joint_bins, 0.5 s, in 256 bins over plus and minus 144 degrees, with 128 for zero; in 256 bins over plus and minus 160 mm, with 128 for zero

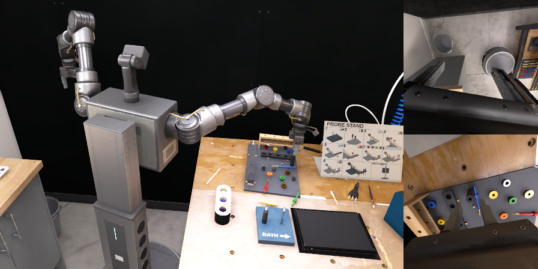R joints 106 33 136 49 51 45 75, 542 -672 123, 0 0 -100, -97 -22 0, 38. L joints 160 10 118 116 19 44 132, 309 575 344, 0 0 -100, 0 -100 0, 110. Torso joints 779. Base. Camera -1000 -755 1083, 79 32 -51, 39 -92 2

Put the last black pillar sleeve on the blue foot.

127 129 130 126 127 129 128 88 128 128 128 128 128 128 128 255 128 128 128 128
